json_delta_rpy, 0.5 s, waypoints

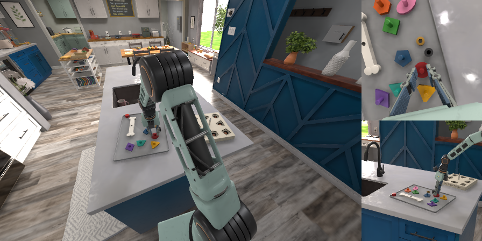R 584 132 41, 21 -1 -98, -6 -100 0, 30. Base. Head -16 41. Camera 2 112 630, 73 -20 -65, -27 -96 0

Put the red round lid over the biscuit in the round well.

{"arm": {"position": {"x": 0.0, "y": -0.1, "z": 0.2}, "rotation": {"roll": 0.0, "pitch": -0.1, "yaw": 0.0}, "grip": 0.00}, "base": {"forward": 0.0, "left": -0.1, "turn_left": 0.0}}
